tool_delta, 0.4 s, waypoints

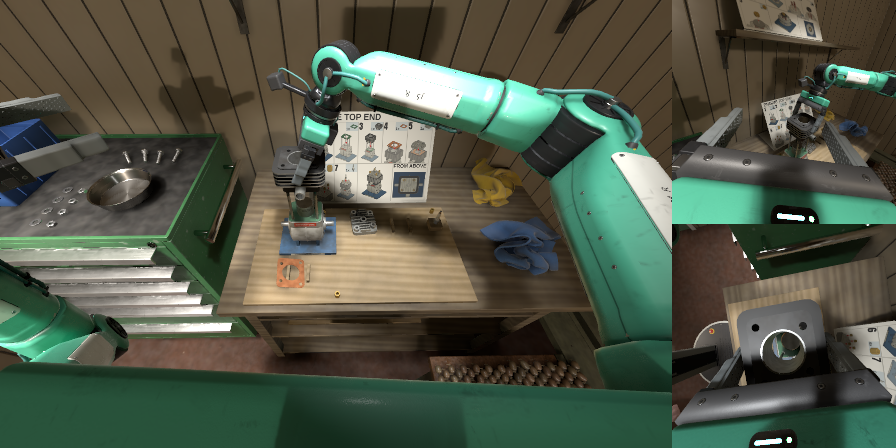R -81 341 457, -40 92 -1, -2 0 100, 100. L -335 160 298, 64 7 76, 76 10 -65, 110. Base. Head 2 50. Camera 640, 0 77 63, 100 0 0

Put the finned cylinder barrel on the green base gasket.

R477506557500500500490 L500501500500500500500 B500500500
